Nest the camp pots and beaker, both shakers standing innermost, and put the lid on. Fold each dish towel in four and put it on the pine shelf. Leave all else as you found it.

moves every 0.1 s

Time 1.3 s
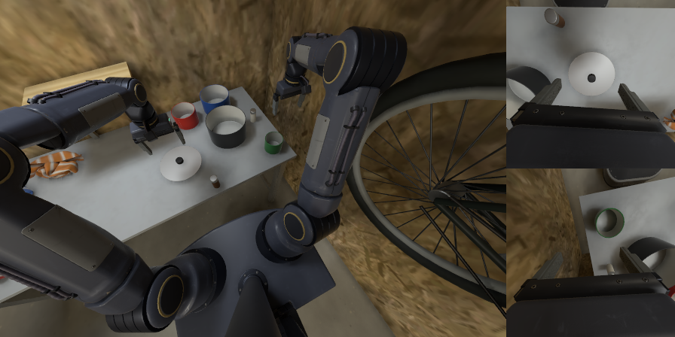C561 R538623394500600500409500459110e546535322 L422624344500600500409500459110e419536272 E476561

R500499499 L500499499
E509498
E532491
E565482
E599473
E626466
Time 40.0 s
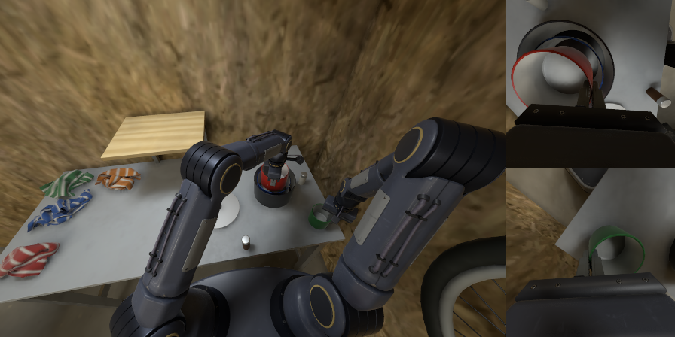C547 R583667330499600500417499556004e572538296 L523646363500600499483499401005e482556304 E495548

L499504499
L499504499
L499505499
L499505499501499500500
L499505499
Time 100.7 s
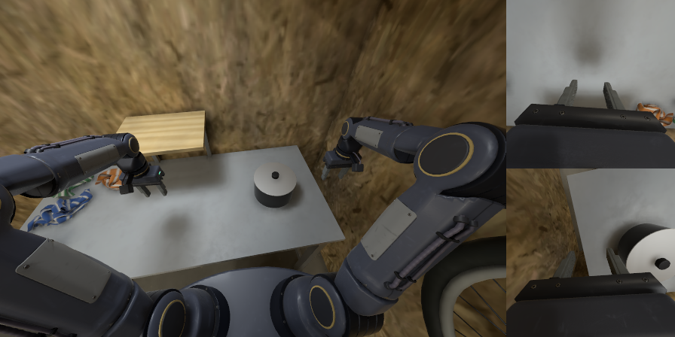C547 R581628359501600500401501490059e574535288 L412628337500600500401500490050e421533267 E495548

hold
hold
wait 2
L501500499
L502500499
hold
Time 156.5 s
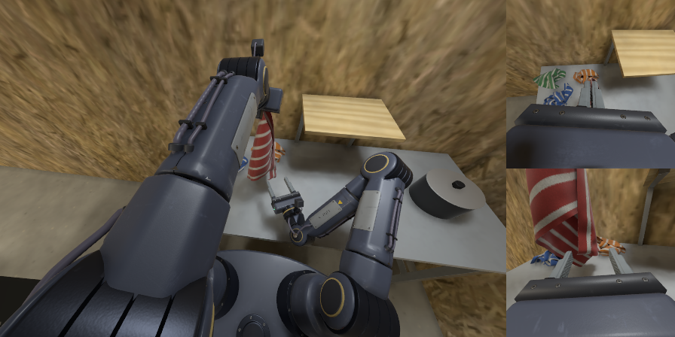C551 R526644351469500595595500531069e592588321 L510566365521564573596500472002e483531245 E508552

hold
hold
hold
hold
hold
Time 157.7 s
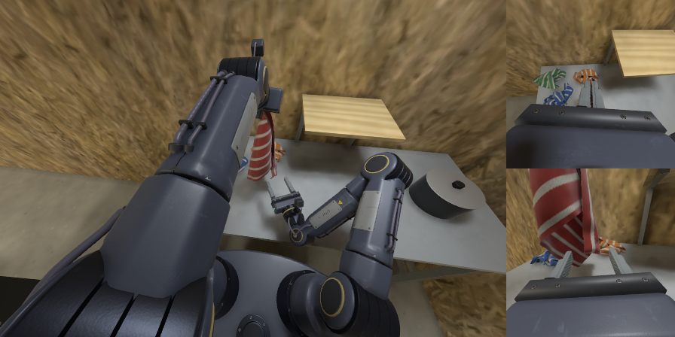C551 R526644351470500595595500530069e593589321 L510566365521564573596500472002e483531245 E508552

R498499498500504500500e504514502 L500499502
R498499498500506500500e500520503 L500499504
R497499498500508500500 L501499505
R497499498500509500500e494524507 L501500507
R496499497500509500500e493526507 L502500509
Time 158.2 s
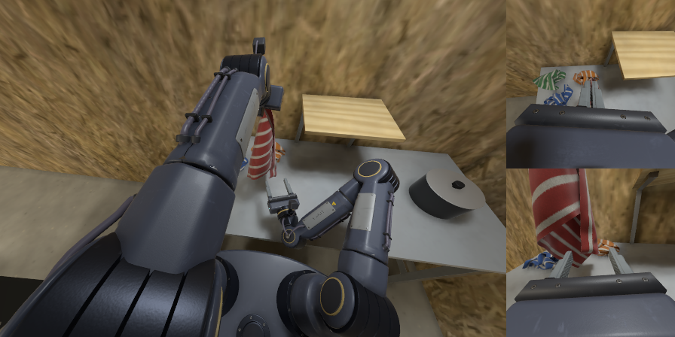C551 R525643351481500598598500519069e592598323 L511566368521565573596500472002e484531248 E508552

R497499497500509500500e493527506 L502499510e508501511
R497499498500509500500e491526506 L503499511e512503511
R497498500501509500500e491525505 L503499512e513503513
R496499504501509500500e493528503 L503500513e512504514
R496499507500510500497e497533500 L503499513e511504514
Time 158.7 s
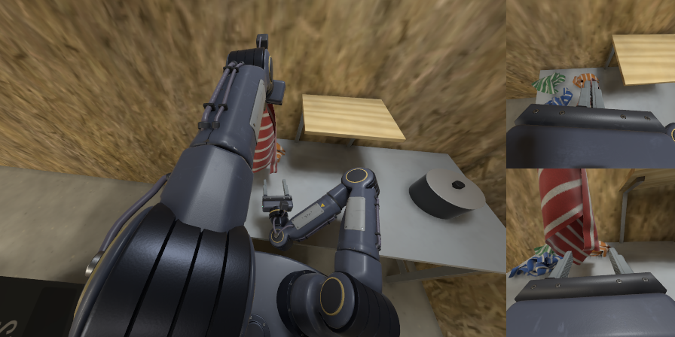C551 R523643351499500600600500501069e588611325 L513566375521565573596500472002e489532254 E508552

R497500510500510500500e502542495 L503498512e510504513
R497499511500510500500e503548491 L503499511e511504512
R497499512500510500500e500550489 L503500510e511504511
R496499512501509500497e495546489 L502499508e510504509
R496499512501509500500e490543489 L501499506e509505507
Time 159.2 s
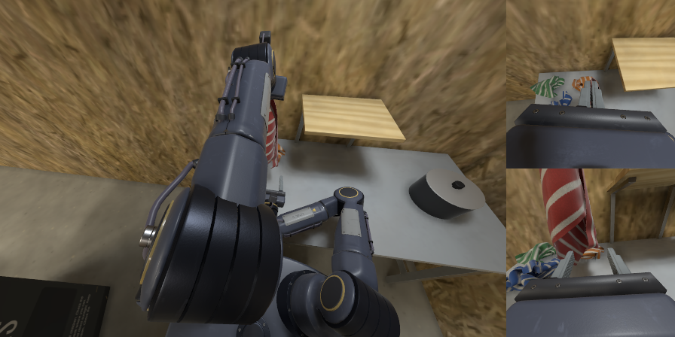C551 R522643358516500599599500484064e588634321 L515566381521565573596500472002e494534259 E508552

R496499512501510500500e486539490 L500499504e508505506
R497499511500510500500e484534491 L500499502e507504504
R496499510500509500497e482529492 L500499501e507504503
R496499510501509500500e481525492 Le505503502
R496499510501508500500e482521494
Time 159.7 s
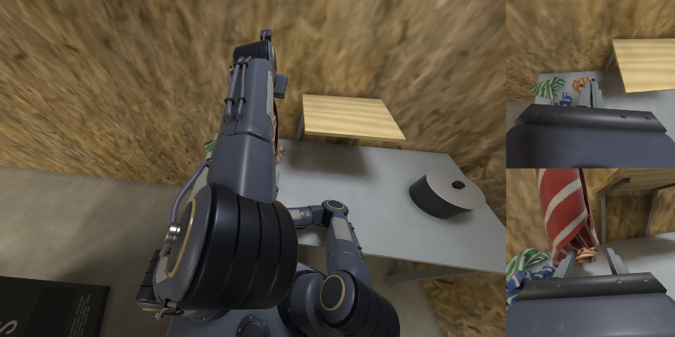C551 R521643364533500594594500467061e579651317 L515566382521565573596500472002e498536261 E508552

R498499507500506499500e486513496
R499499504500504500500e492507498
hold
hold
hold
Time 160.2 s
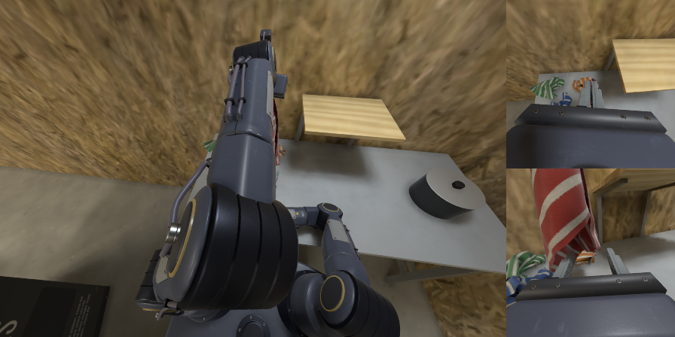C551 R520643366538500592592500462061e575655316 L515566382521564573596500472002e498536261 E508552

hold
hold
hold
hold
hold
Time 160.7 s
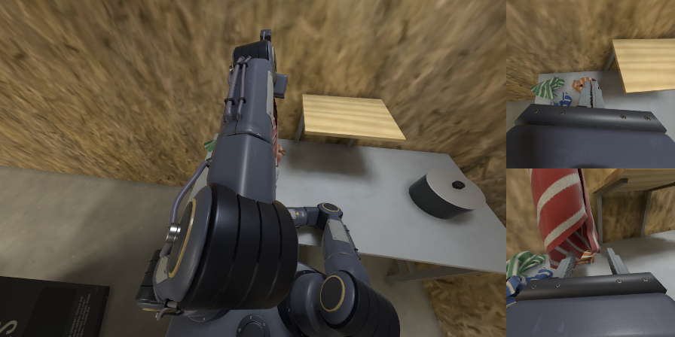C551 R520643366538500593593500462061e575655316 L515566382521564573596500472002e498536261 E508552

hold
hold
hold
hold
hold
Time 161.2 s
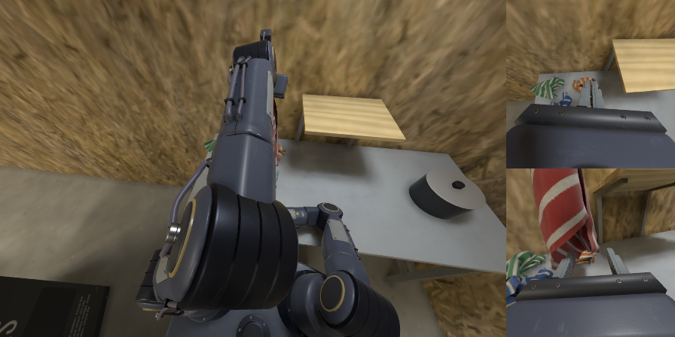C551 R520643366538500593593500462061e575655316 L515566382521564573596500472002e498536261 E508552

hold
hold
hold
hold
hold
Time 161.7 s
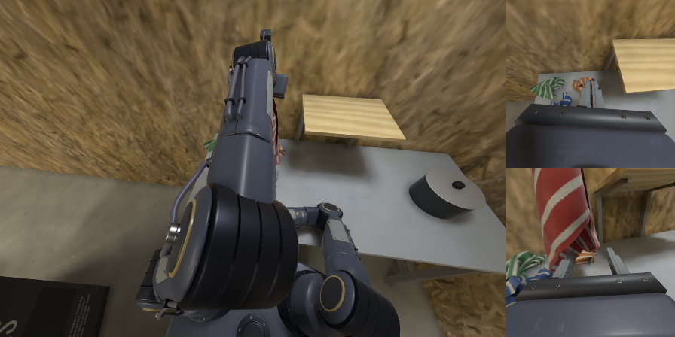C551 R520643366538500593593500462061e575655316 L515566382521564573596500472002e498536261 E508552

hold
hold
hold
hold
hold
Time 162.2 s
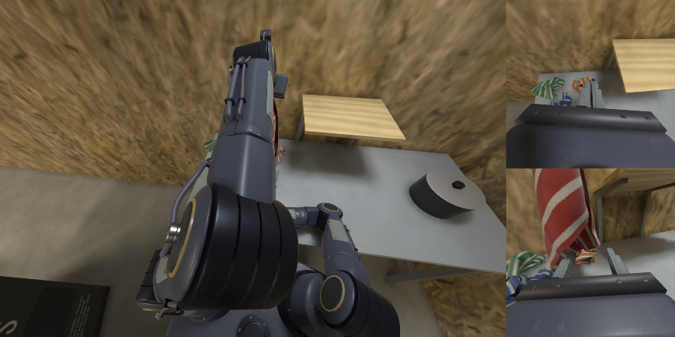C551 R520643366538500593593500462061e575655316 L515566382521564573596500472002e498536261 E508552

hold
hold
hold
hold
hold
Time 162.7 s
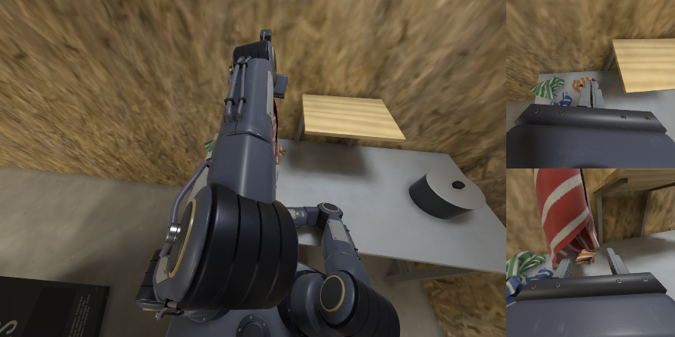C551 R520643366538500593593500462061e575655316 L515566382521564573596500472002e498536261 E508552

R500500501
R502500504500500500494
R506500509
R509500514500500500490
R510500517
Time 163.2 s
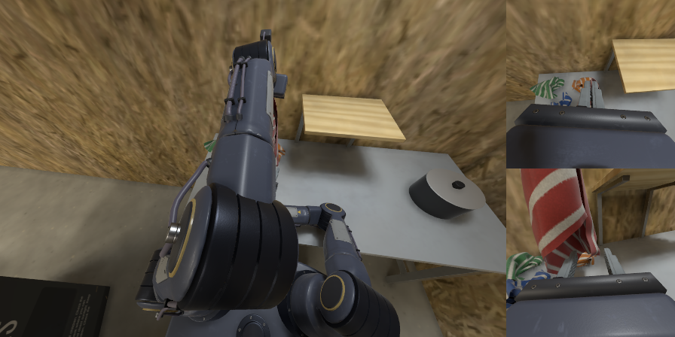C551 R523643370538500593593500462051e577654315 L515566382521564573596500472002e498536261 E508552

R511500519500500499496
R511500518
R510500516500500500500
R507499512
R504499507
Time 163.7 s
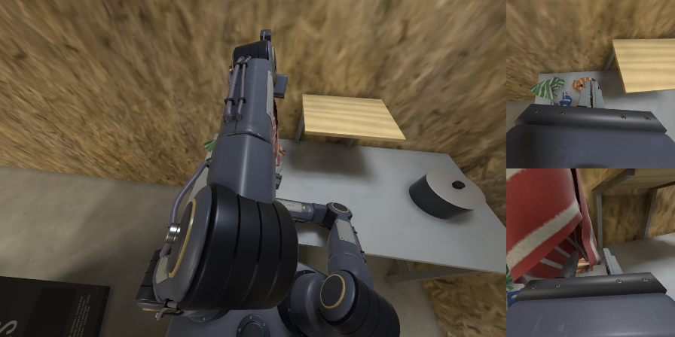C551 R527644379538500592592500462047e582653315 L515566382521564573596500472002e498536261 E508552

hold
R500500500
hold
hold
R500499499500500500460
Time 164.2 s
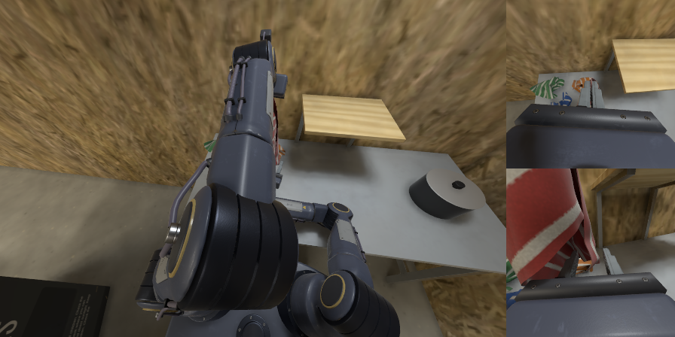C551 R528644379538500593593500462047e582653315 L515566382521564573596500472002e498536261 E508552

R500499499500500500460
R500499499500500500460
R499499499
hold
R499499499501500500465
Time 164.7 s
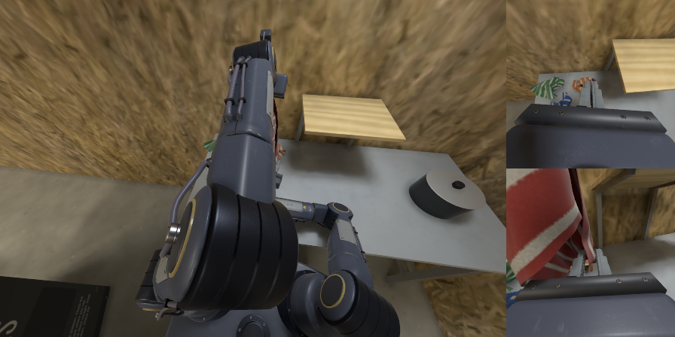C551 R528644379538500593593500462014e582653315 L515566382521564573596500472002e498536261 E508552

hold
R500499499500500500500
hold
hold
hold
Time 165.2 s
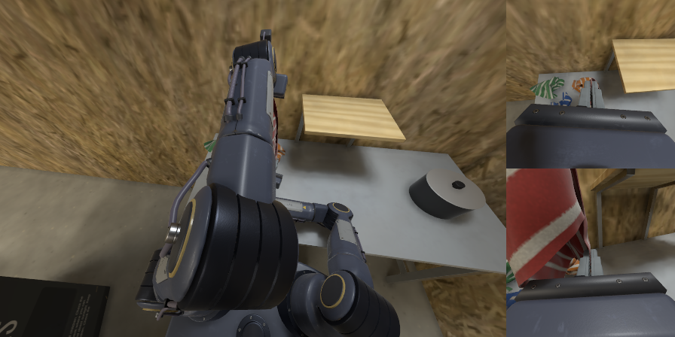C551 R528644379538500593593500462002e582653315 L515566382521564573596500472002e498536261 E508552

hold
hold
hold
hold
hold
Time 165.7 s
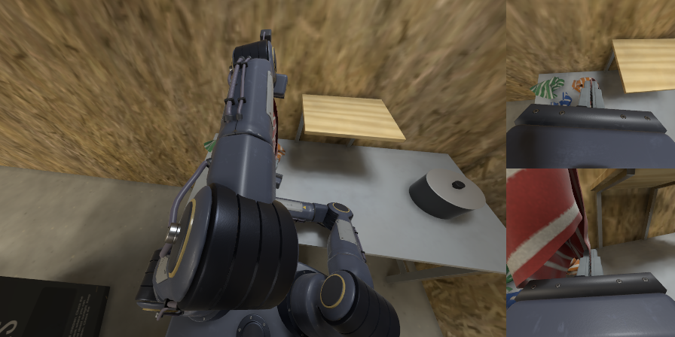C551 R528644379538500593593500462002e582653315 L515566382521564573596500472002e498536261 E508552

hold
hold
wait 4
R500498499500498500500 L499499498
R500497498500495500500 L498499496500501500500
R502494497500491500500 L497499492500503500500
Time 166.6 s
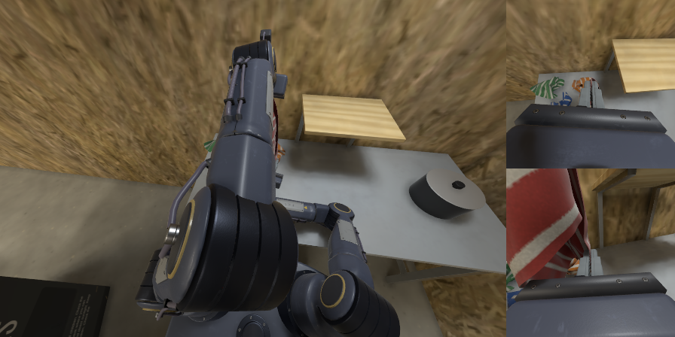C551 R528643379535500594594500465002e584652314 L515566382522565573596500472002e497536261 E508552

R503491496500487500500 L495499490500505500500
R504488495500484500500 L494499488500506500500
R504488495500482500500 L494499487500506500500
R503488494501482500500 L495499487500506500500
R503488494501481500500 L494499487500506500500
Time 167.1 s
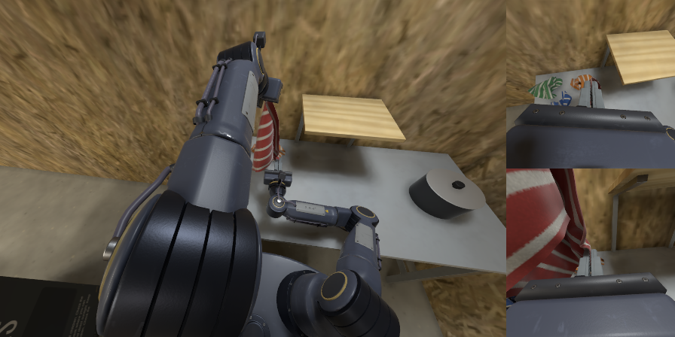C551 R530639377512500599599500488002e602646308 L513566377528564571593500463002e489532257 E508552

R503488493500482500500e539481476 L494499487500506500500
R504488493500482500500e537479474 L494500486500507500500
R504487492500481500500e537476471 L494500486500507500500
R503488493500481500500e536474470 L494500487500506500500
R504487492500481500500 L494499487500506500500
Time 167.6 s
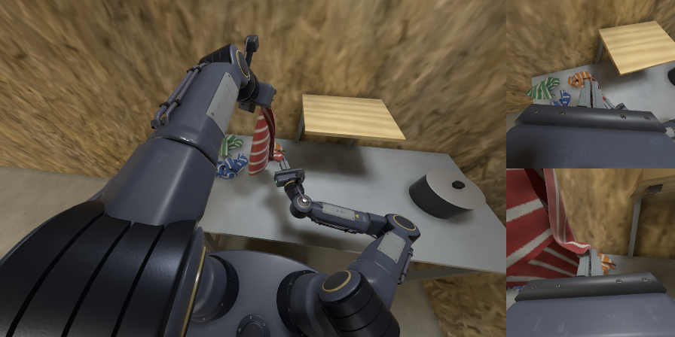C551 R532632374476500597597500524002e621635294 L510566370537564567588500452002e480528253 E508552

R503487492501482500500e529466472 L495499487500507500500
R504487491501481500500e525462472 L494499486500507500500
R504488492500481499500e520465473 L493499487500506500500
R504488491499482499500e517468474 L493500487500507500500
R504486490499483498500e512472477 L493500488500509500500
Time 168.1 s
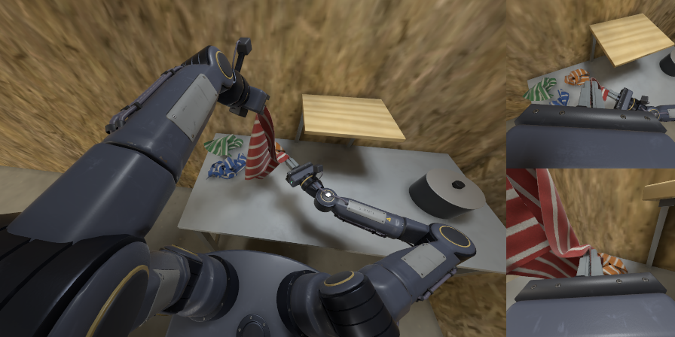C551 R534626370447500585585500553002e632617281 L507566364544564562582500442002e470526250 E508552

R506485489497485496500e510466478 L492501488500511499500
R508483489495486493500e507459479 L492501489500513499500
R509481488494487491500e504455480 L491501489500515500500e464497510
R510481488493488491500e501460481 L491501490500516500500
R510480488493489490500e500468483 L490501490500516500500
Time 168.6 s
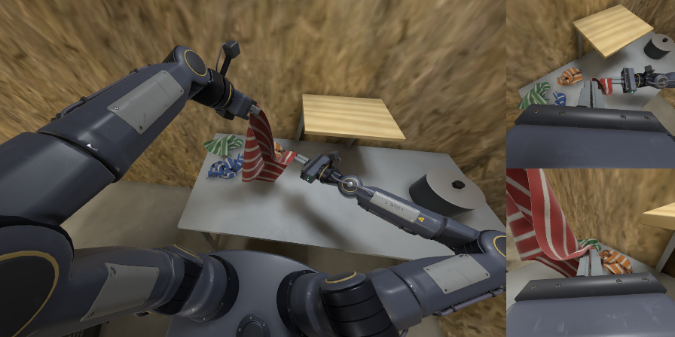C551 R539619365430513571571497570002e636597270 L504566359556564552568500427002e453525253 E508552

R509481488493489491500e500479485 L491503490500515500500
R507489492495493493500 L494500493500510500500
hold
hold
R498499499
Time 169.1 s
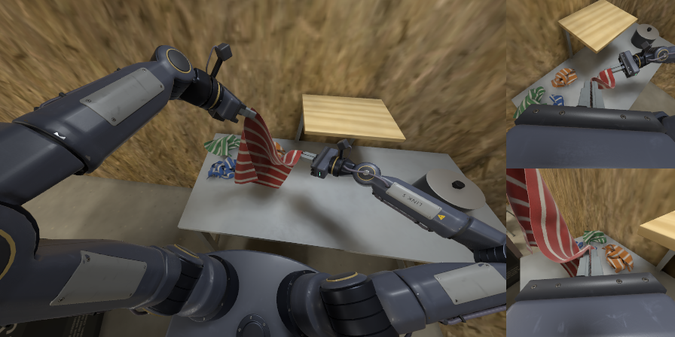C551 R542613362425526560562496579002e636591266 L501567357564564542554500416002e445525256 E508552

R499498498 L499500498500501500500
R502493495498497497500 L496500495500506500500
R507486491495492493500e500494495 L492501492500511500500
R510481488494489490500e500497497 L489501490500515500500
R512480487493488490500e500499500 L489502489500517500500
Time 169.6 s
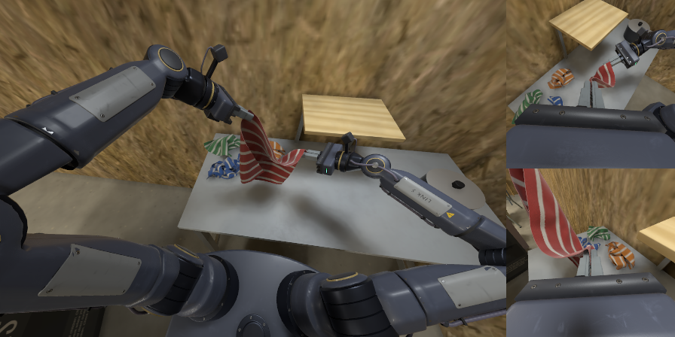C551 R545609359422535552554496584002e636589264 L499568354569564533543500410002e438526259 E508552

R513480487493489490500e499497504 L490501489500517500500e452514524
R513480487493489490500e497492507 L489501488500516500500e454516524
R511481488493489489500 L489501489500516500500e466515521
R511481488493489489500 L489502489500517500500e474514521
R511483490493491487500 L489502488500517500500e476515521
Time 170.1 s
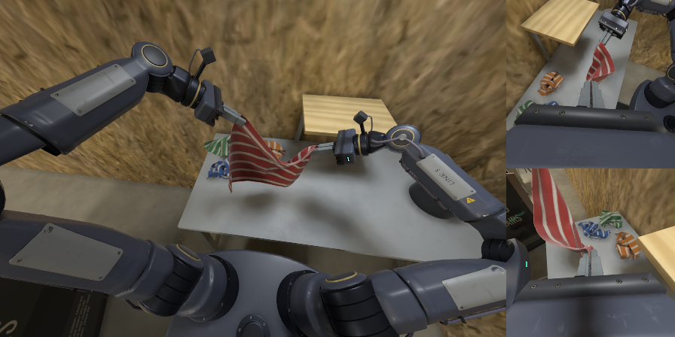C551 R552599353423555532537498593002e634584267 L495569349576564512515500401002e419533270 E508552

R510485493494493485500 L488502489499516500500
R509487495495494483500 L490502489500515500500
R510488497495495482500 L491502491500514500500
R510489497495496481500 L494503496500511500500
R510488498496496481500 L498505501500507500500
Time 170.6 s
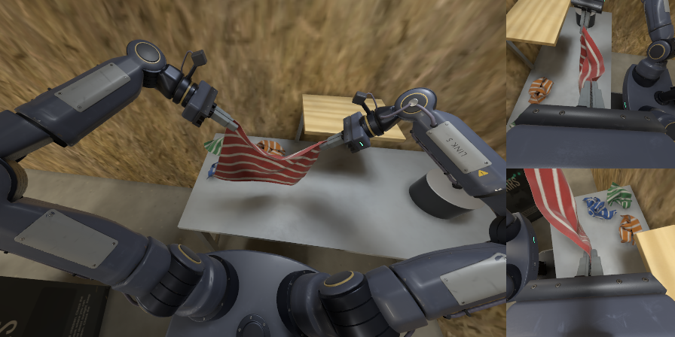C551 R557593351439577518527498596002e626569272 L490570345576564493491500400002e411539279 E508552

R510488498496496481500 L502506506500504500500
R511488497496496481500 L504507508
R511487497496496481500 L505507510
R511487497496496482500 L505507510
R511487498495497482500 L505507510
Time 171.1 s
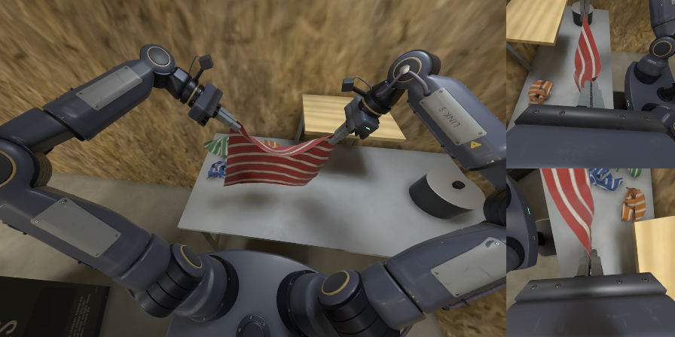C551 R563586350467594509519497598002e615557278 L492574350576564490487500401002e409544288 E508552

R512487498495497481500 L506507510
R511487498496496482500 L505507510
R510487497497496483500e479487511 L505507510
R508489497497497487500e482487507 L505507510
R505492498498498491500e486489503 L506507509
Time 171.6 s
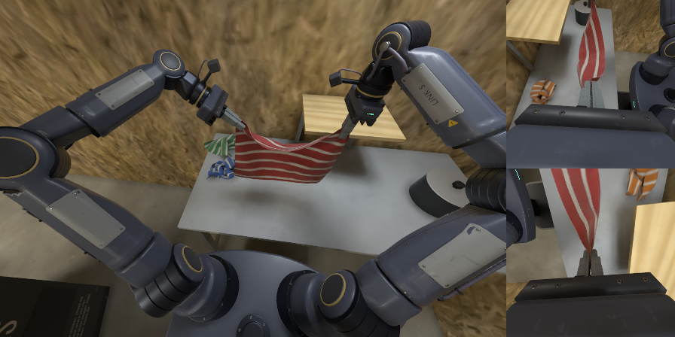C551 R568580349496600501513500599002e604550284 L495578356576564490487500401002e409547295 E508552

R503497499499499495500 L504505506
R501499498 L502503504
L501500501
hold
hold
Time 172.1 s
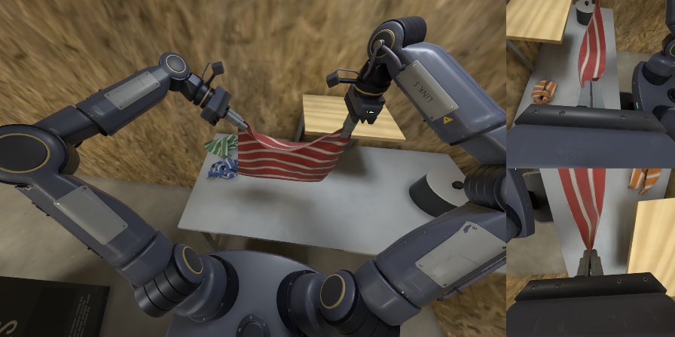C551 R569580349500600500512500599002e602549284 L496580358576564490487500401002e410548298 E508552

hold
hold
hold
hold
R500499499
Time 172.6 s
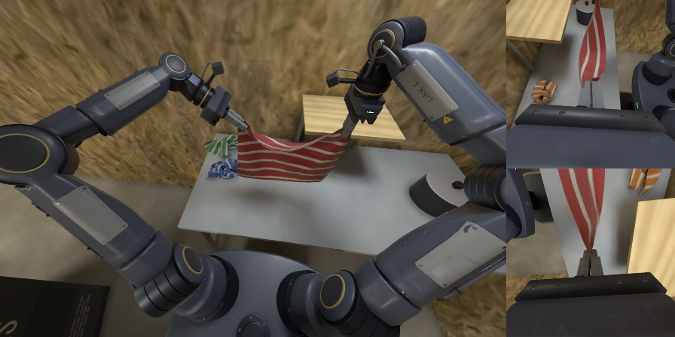C551 R569580349500600500512500599002e603549284 L496580358576564490487500401002e410548298 E508552

hold
hold
hold
hold
hold
